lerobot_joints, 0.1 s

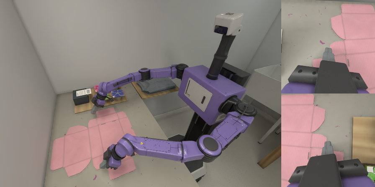R joints 79 31 104 49 -87 -65 22, 775 -272 878, 56 13 -82, 23 -97 0, 0. L joints 82 18 96 50 -96 -61 39, 776 124 877, 60 -15 -79, -25 -97 0, 0. Torso joints 679. Base. Camera 737 458 1562, -33 -72 -61, -92 39 3
{"right_j1.pos": 79.3, "right_j2.pos": 31.0, "right_j3.pos": 104.1, "right_j4.pos": 49.2, "right_j5.pos": -87.2, "right_j6.pos": -65.0, "right_j7.pos": 21.9, "right_grip.pos": 0, "left_j1.pos": 81.8, "left_j2.pos": 18.0, "left_j3.pos": 96.4, "left_j4.pos": 50.2, "left_j5.pos": -95.8, "left_j6.pos": -60.7, "left_j7.pos": 38.8, "left_grip.pos": 0, "t1.pos": 679.2, "forward.pos": 0.0, "left.pos": 0.0, "turn_left.pos": 0.0}

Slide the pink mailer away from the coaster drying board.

{"right_j1.pos": 76.1, "right_j2.pos": 29.9, "right_j3.pos": 105.9, "right_j4.pos": 47.2, "right_j5.pos": -89.7, "right_j6.pos": -61.9, "right_j7.pos": 19.6, "right_grip.pos": 0, "left_j1.pos": 78.5, "left_j2.pos": 17.2, "left_j3.pos": 97.8, "left_j4.pos": 48.9, "left_j5.pos": -99.8, "left_j6.pos": -57.6, "left_j7.pos": 37.9, "left_grip.pos": 0, "t1.pos": 678.9, "forward.pos": 0.0, "left.pos": 0.0, "turn_left.pos": 0.0}
